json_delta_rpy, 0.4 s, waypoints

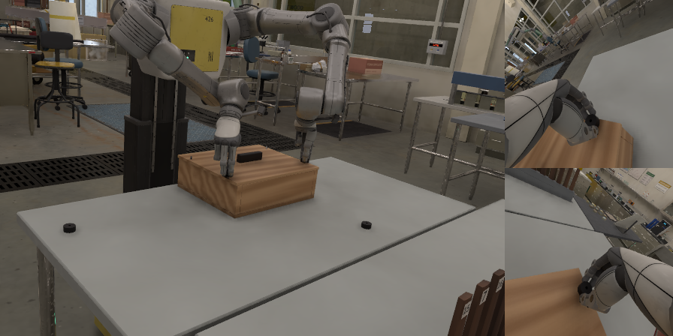R 551 -162 128, 2 -2 -100, 67 -74 3, 20, tips 15 31 134, 26 67 135, 7 67 135, -11 46 60. L 548 166 128, -2 2 -100, 67 -74 -3, 20, tips 15 -30 134, 26 -66 135, 7 -67 135, -11 -46 60. Base. Camera 1502 -966 529, -69 65 -30, 66 75 10

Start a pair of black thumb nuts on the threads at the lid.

{"right": {"position": {"x": -1.1, "y": 0.9, "z": -0.9}, "rotation": {"roll": -0.1, "pitch": 0.0, "yaw": 0.2}, "grip": 0.20, "thumb": {"thumb_x": 0.0, "thumb_y": -1.2, "thumb_z": 0.0}, "index": {"index_x": 0.1, "index_y": 1.2, "index_z": 0.0}, "middle": {"middle_x": 0.0, "middle_y": 1.1, "middle_z": 0.0}, "ring": {"ring_x": 0.0, "ring_y": -0.8, "ring_z": 0.6}}, "left": {"position": {"x": 1.1, "y": -2.4, "z": 0.0}, "rotation": {"roll": 0.1, "pitch": 0.0, "yaw": 0.2}, "thumb": {"thumb_x": 0.0, "thumb_y": 1.3, "thumb_z": -0.1}, "index": {"index_x": -0.8, "index_y": -0.6, "index_z": -0.1}, "middle": {"middle_x": 0.2, "middle_y": -0.6, "middle_z": 0.7}, "ring": {"ring_x": 0.0, "ring_y": 0.8, "ring_z": 0.7}}, "base": {"forward": -0.1, "left": 0.0, "turn_left": 0.0}}
